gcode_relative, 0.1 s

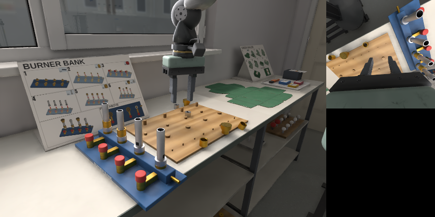R 394 -337 179, 1 0 -100, 100 0 1, 43. Base. Camera 655 156 358, -35 -86 -36, -93 37 1

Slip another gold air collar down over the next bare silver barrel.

G91 G1 X-18.5 Y4.5 Z-18.5
